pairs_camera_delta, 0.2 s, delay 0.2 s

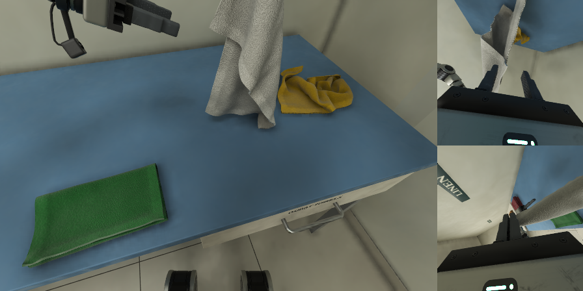R 93 -362 225, -87 2 50, 34 75 56, 2. L -90 -218 347, 83 2 56, -36 -74 57, 50. Base. Head 0 52. Camera 1224, 0 -62 -79

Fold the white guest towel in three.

R: position x=+0 y=+16 z=-18 rotation rx=+0.0 ry=-3.4 rz=-4.4 grip=-2 | L: position x=-10 y=-15 z=-12 rotation rx=-0.3 ry=+6.2 rz=+9.5 | base forward=+0 left=+0 turn_left=+0.0
